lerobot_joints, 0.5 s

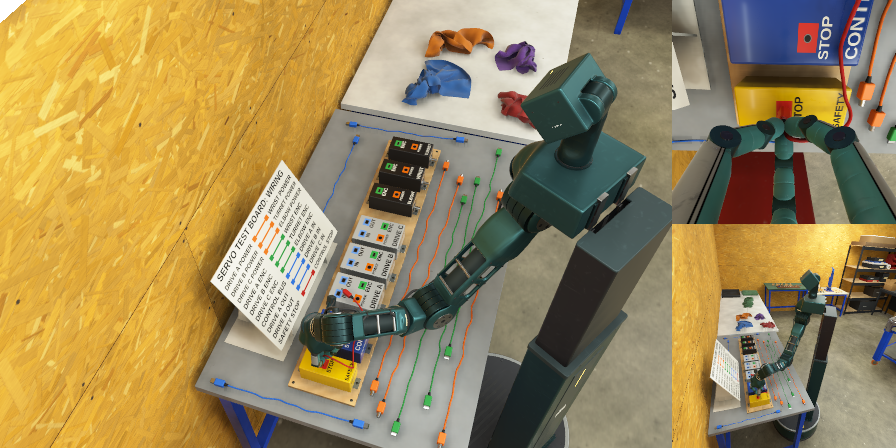R joints -74 35 83 -39 -101 -121, 280 454 123, 0 -1 -100, -100 -2 0, 3, tips 0 -9 152, 8 5 153, -9 5 153. Torso joints 706. Base. Camera -333 847 1556, 50 -38 -78, -65 -76 -5
{"j1.pos": -74.2, "j2.pos": 34.9, "j3.pos": 83.3, "j4.pos": -39.2, "j5.pos": -101.5, "j6.pos": -120.9, "grip.pos": 2, "thumb_x.pos": 0.0, "thumb_y.pos": -8.8, "thumb_z.pos": 152.2, "index_x.pos": 8.4, "index_y.pos": 4.8, "index_z.pos": 153.0, "middle_x.pos": -9.0, "middle_y.pos": 5.2, "middle_z.pos": 152.6, "t1.pos": 705.7, "forward.pos": 0.0, "left.pos": 0.0, "turn_left.pos": 0.0}

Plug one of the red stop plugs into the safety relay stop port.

{"j1.pos": -74.2, "j2.pos": 34.6, "j3.pos": 82.5, "j4.pos": -39.1, "j5.pos": -100.6, "j6.pos": -120.3, "grip.pos": 0, "thumb_x.pos": 0.0, "thumb_y.pos": -1.3, "thumb_z.pos": 150.4, "index_x.pos": -0.7, "index_y.pos": -0.2, "index_z.pos": 149.2, "middle_x.pos": 0.6, "middle_y.pos": -0.1, "middle_z.pos": 149.1, "t1.pos": 705.6, "forward.pos": 0.0, "left.pos": 0.0, "turn_left.pos": 0.0}
